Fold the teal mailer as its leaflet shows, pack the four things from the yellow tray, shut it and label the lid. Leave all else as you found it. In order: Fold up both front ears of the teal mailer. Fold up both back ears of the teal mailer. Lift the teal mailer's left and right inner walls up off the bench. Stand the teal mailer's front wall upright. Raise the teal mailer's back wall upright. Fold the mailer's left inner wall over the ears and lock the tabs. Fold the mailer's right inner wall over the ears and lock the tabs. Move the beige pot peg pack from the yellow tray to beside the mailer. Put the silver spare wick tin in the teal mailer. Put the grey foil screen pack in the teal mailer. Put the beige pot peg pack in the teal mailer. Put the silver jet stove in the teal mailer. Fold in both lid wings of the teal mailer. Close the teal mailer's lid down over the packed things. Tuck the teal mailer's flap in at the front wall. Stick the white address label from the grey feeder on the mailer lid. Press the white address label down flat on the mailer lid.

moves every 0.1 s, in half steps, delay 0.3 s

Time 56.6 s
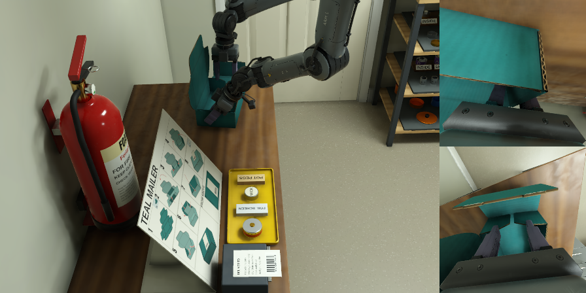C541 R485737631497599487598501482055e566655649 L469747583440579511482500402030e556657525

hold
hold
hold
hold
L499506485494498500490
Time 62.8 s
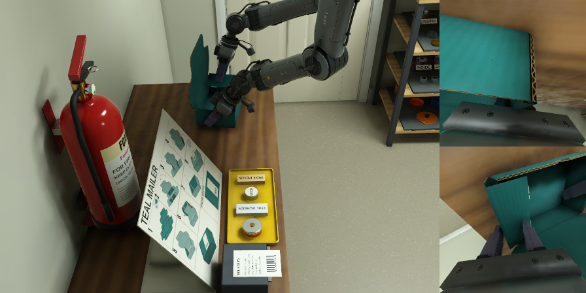C541 R478738630466591476483468407042e576656621 L468749581440580510482500402013e555656524

R499534502534504525500
R500534500525500524500
R500530500515500516500
R502522501507500509490
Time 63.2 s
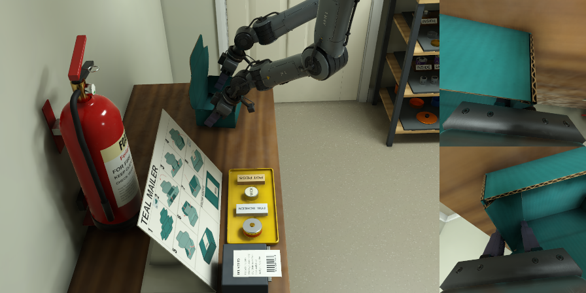C541 R478743629450586502482492402036e586656626 L468749581441580510483499402013e555656524

R502512511502500505490 L499500502
R505508517501500503490
R505506517500502500490
R505506515501502498490
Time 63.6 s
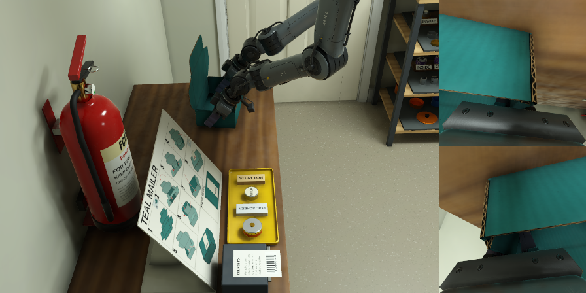C541 R477747630440579511482500402027e587656626 L468749581441580510483499402013e555656524

R503506510503500499484
hold
hold
R501504503500500500494
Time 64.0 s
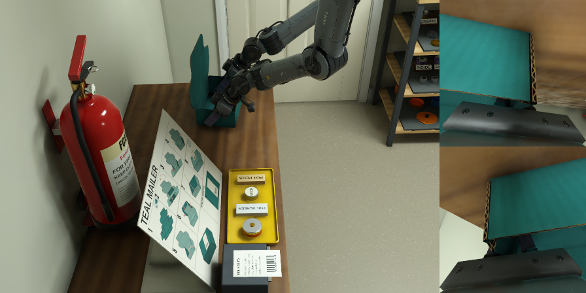C541 R478747632440579511482499402025e588656627 L468749582441580511482500402013e555656525

hold
hold
hold
hold
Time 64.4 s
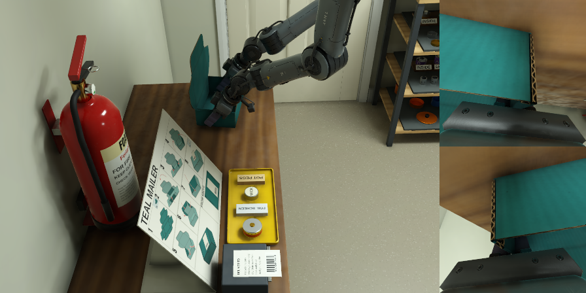C541 R478748632440579510482499402014e588656628 L468749581441580511482500402013e555656524

hold
R502514501
R502524501
R502532501
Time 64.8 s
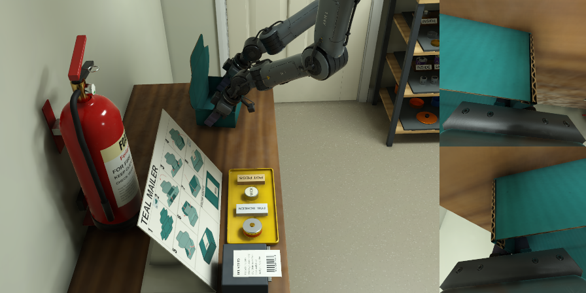C541 R478748633440579511482500402013e588656628 L468749581441580511482500402013e555656524

R504536501502502501500
R504540501
R504544499
R504544499
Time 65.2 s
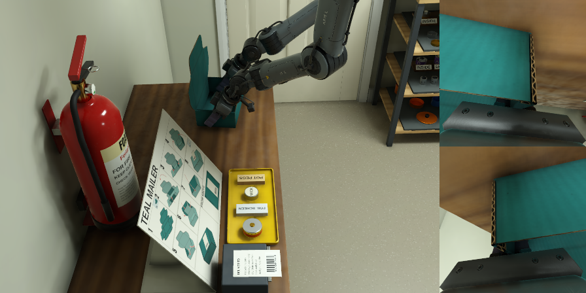C541 R478748633440579511482500402013e587656628 L468750581442581510483500402013e554656525

hold
hold
R504538501499500502510 L499498497502502507510
R504538501499500502507 L499498497502502507509
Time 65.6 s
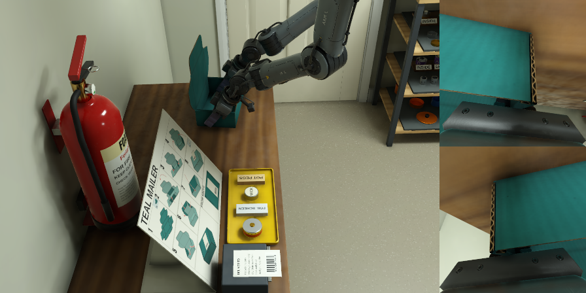C541 R478749633441580511482500402013e586656627 L468750581442581510483500402013e554656525

hold
hold
R502534501 L499496497
L501500496
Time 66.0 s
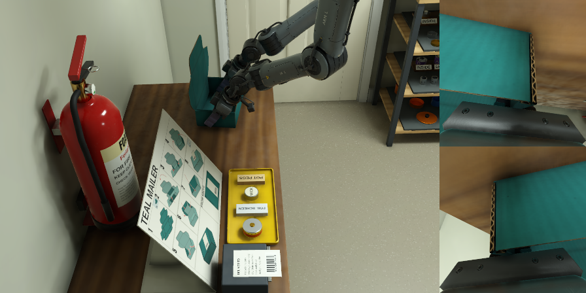C541 R478750632441580510482500402020e586657628 L468750581442581510482500402013e554656525

hold
hold
R499528502
R499510502 L503498497
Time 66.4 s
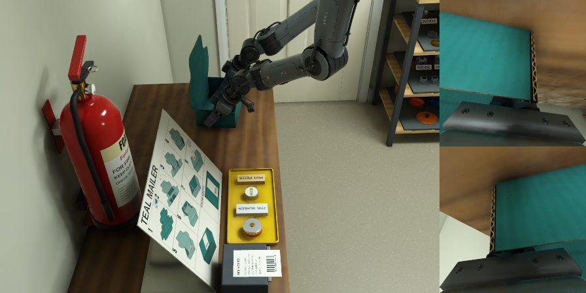C541 R478750632443582510482500402020e586657628 L468749581440579511482500402022e555656524

R499492502 L503494497
R499488502 L503492497
R499490502 L501494498
R497494503
R499498502501500503500
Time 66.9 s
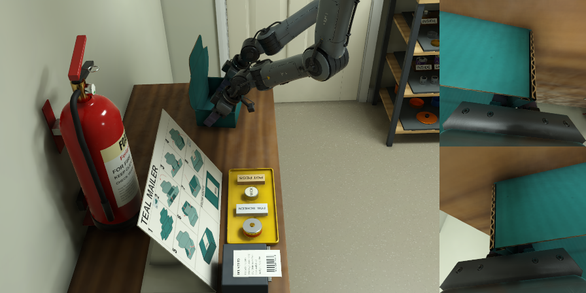C541 R478749632443581510482500402020e587657628 L468748581440579511482500402022e555657524

hold
hold
R496500494 L498500493
R490498486501500503500 L497500484
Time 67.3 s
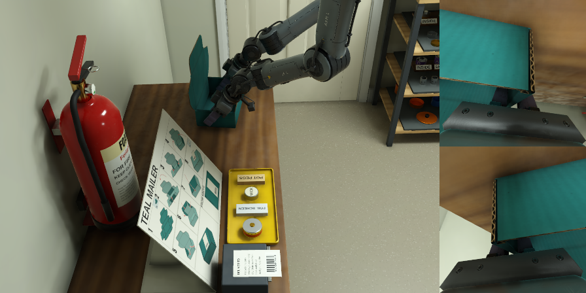C541 R478748633440579511482500402020e588657628 L468747581440579511482500402022e556657523

R490498475 L497502473
R494500470 L494502470
R494500470 L494500470
R492500474 L495500473
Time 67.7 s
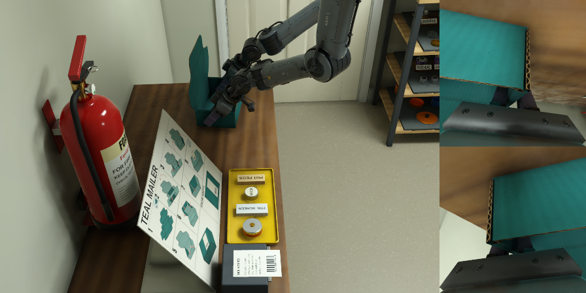C541 R477748631439579511482500402020e587656627 L468747580440579511482500402022e556657522

R496500482 L498500482
R503490491499500497504 L503492491501500498500
R523454496497500484500 L520456497498498487500e520502475
R543418499496498471530 L541424493494498475523
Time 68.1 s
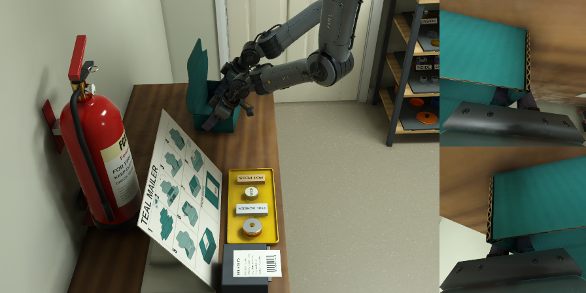C541 R476747625439579511482500402020e585656624 L467747573440579511482500402022e557657517

R543406505500482466500 L554418479494500470500
R529412515503462467500 L559432455494498470500
R507430528508444473500 L552460425497494478500
R493448538511432481500 L545486404498492487500
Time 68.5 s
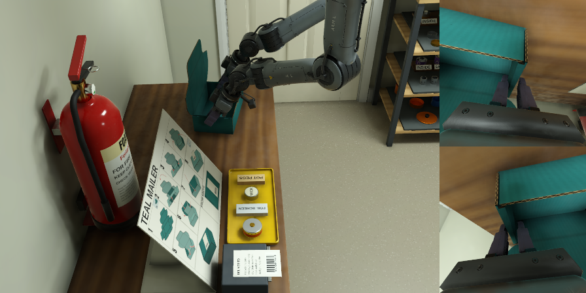C541 R480738624448585509483500402030e591656623 L471738571448585509482500402022e562657512

R487456542511428483500 L546500391498492489500
R484456543511428483500 L546500391499492491500
R484454543510428484500 L542498394499494491500
R487456542512428485500 L544500395499494491500
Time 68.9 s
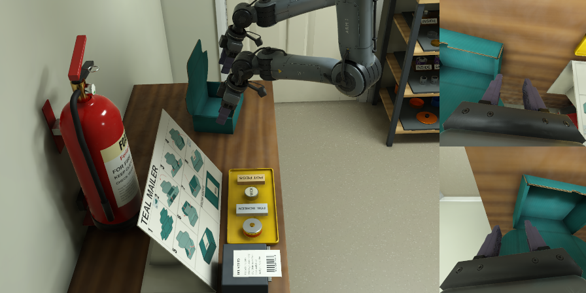C541 R483722629465594498522506403050e592656631 L483728557462592506486500401045e572655502

R487456542512428483500 L545500393499492491500
R486456544511428483500 L546500395499492491500
R488458540510434484500 L541500404499494491500
R489464536509442486500 L535500415498494493500
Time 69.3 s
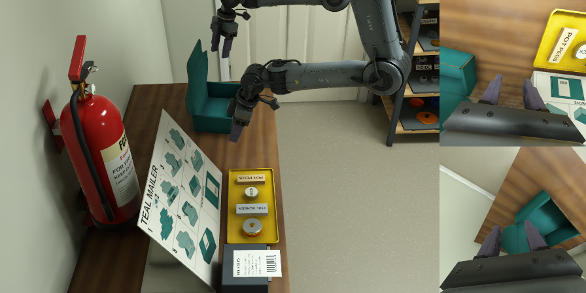C541 R480713637478597491565508425050e578657626 L491728536468595504490500400045e588650495

R492476527505460491500 L525500443498496495500
R495486513504480495500 L513500469499498496500
R498496506503492497500 L507500488
hold
